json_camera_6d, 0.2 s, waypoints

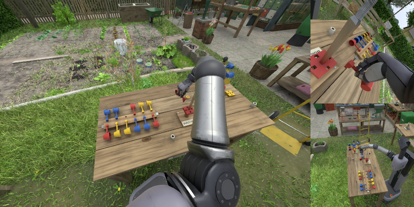R 177 -53 689, 0 66 75, -94 25 -22, 1, tips 12 31 104, 20 45 106, 5 45 105, -8 36 47. Base. Head -33 50. Camera 645, 0 -64 -77
{"arm": {"position": [0.177, -0.053, 0.689], "rotation": [0.335, 0.710, -0.620, -0.942, 0.251, -0.222], "gripper": 0.001, "thumb": [0.012, 0.031, 0.104], "index": [0.020, 0.045, 0.106], "middle": [0.005, 0.045, 0.105], "ring": [-0.008, 0.036, 0.047]}, "base": [0.000, 0.000, 0.000], "head": [-0.576, 0.871]}

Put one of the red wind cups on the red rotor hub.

{"arm": {"position": [0.208, -0.030, 0.691], "rotation": [0.302, 0.723, -0.621, -0.953, 0.227, -0.199], "gripper": 0.000, "thumb": [0.014, 0.044, 0.100], "index": [0.018, 0.038, 0.103], "middle": [0.004, 0.040, 0.102], "ring": [-0.008, 0.037, 0.047]}, "base": [0.000, 0.000, 0.000], "head": [-0.573, 0.871]}
